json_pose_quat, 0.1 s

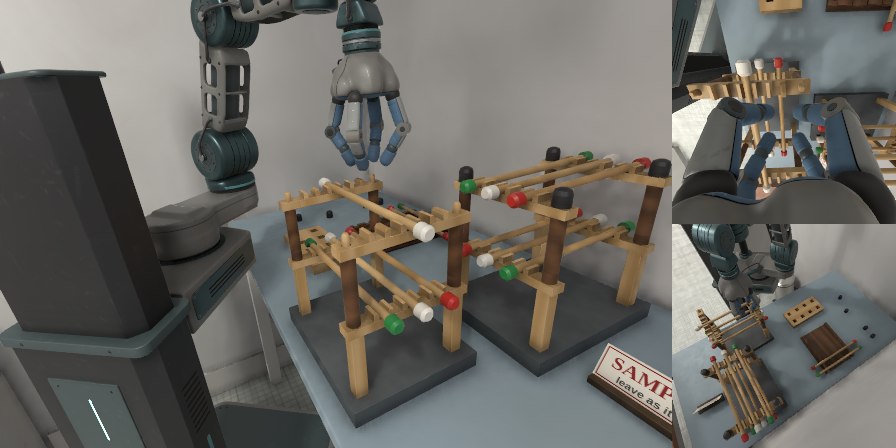R 84 -386 318, 0 0 -100, -19 -98 0, 41, tips 0 -30 157, 30 0 158, 0 30 158, -30 0 158. Base. Camera -496 -458 431, 90 22 -37, 20 -98 -10
{"arm": {"position": [0.084, -0.386, 0.318], "rotation": [0.001, -0.995, 0.095, -0.001], "gripper": 0.041, "thumb": [0.000, -0.030, 0.157], "index": [0.030, 0.000, 0.158], "middle": [0.000, 0.030, 0.158], "ring": [-0.030, 0.000, 0.158]}, "base": [0.000, 0.000, 0.000]}

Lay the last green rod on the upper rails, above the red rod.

{"base": [0.049, 0.000, -0.021]}
